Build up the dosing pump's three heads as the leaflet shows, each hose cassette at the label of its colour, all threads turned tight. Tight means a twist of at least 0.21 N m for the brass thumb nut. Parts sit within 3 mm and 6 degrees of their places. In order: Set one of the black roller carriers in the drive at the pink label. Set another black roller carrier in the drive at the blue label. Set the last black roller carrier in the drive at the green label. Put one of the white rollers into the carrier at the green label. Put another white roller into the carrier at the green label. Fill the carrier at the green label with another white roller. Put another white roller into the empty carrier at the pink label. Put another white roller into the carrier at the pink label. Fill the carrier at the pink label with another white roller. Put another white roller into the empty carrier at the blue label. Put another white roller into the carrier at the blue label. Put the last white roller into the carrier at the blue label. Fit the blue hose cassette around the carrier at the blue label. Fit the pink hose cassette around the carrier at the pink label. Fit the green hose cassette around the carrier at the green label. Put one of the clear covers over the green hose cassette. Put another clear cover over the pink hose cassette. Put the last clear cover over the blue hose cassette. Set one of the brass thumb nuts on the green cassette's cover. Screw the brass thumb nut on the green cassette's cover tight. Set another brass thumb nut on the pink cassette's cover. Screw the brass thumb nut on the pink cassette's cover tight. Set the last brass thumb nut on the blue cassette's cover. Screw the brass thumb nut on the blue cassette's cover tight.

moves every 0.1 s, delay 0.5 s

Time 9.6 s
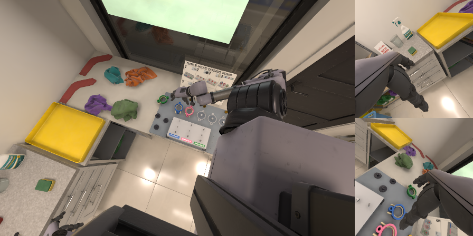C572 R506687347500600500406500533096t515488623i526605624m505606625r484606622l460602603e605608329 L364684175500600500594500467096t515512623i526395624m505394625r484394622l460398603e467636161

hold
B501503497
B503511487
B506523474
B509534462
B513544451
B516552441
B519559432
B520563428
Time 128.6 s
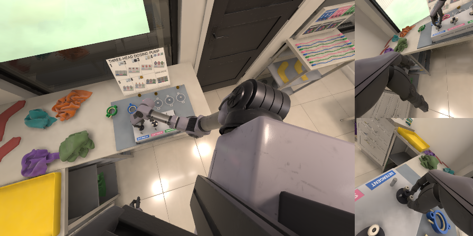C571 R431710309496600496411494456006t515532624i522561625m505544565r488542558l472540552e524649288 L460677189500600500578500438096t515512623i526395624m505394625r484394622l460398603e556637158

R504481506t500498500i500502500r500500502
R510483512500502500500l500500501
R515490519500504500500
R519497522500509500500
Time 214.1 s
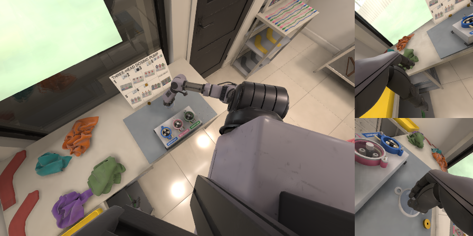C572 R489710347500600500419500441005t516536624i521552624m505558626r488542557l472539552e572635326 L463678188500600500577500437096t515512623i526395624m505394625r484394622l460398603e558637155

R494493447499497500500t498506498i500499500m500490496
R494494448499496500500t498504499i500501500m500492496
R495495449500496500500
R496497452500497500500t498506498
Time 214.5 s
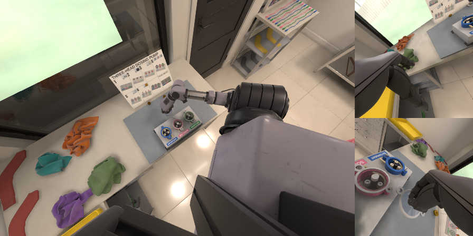C572 R487702327500600500423501437000t517539623i521550623m505558626r488543555l472540551e578638318 L463678188500600500578500437096t515512623i526395624m505394625r484394622l460398603e559637155

R497502465t498508498i500499500
R497506480
R499505492
hold
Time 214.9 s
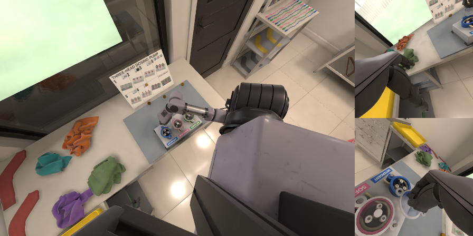C572 R485699305500600500426500433002t516536624i521550623m505557626r488543555l472540551e576647297 L463678188500600499578500437096t515512623i526395624m505394625r484394622l460398603e559637155

hold
hold
hold
hold
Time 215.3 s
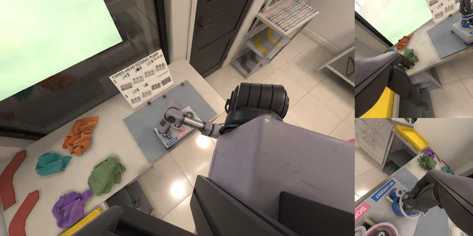C572 R484700292500600500427500432002t515537624i521550624m505557625r488543555l472540551e571650276 L463678188500600500578500437096t515512623i526395624m505394625r484394622l460398603e559637155

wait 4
R501499499
R502498497
R502498495500500502500
R503499495499501503500
R503500497
R502500498
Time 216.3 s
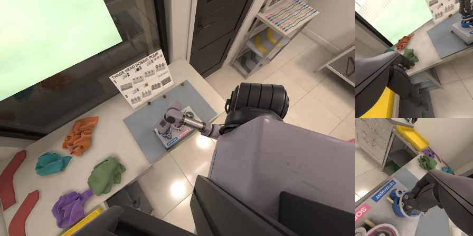C572 R484700292500600500427500432002t515537624i521550624m505557625r488543555l472540551e571650275 L463678188500600500578500437096t515512623i526395624m505394625r484394622l460398603e559637155

hold
hold
hold
R499500499
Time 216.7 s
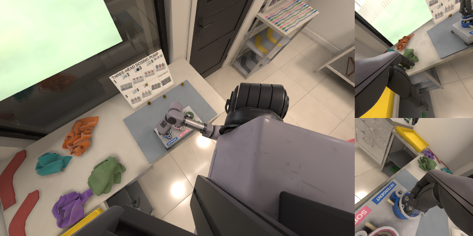C572 R484699290498600500427498432002t515537624i521550624m505557625r488543555l472540551e572649273 L463678188500600500578500437096t515512623i526395624m505394625r484394622l460398603e559637155

R499501498
R499503498
R500504499
R500505500
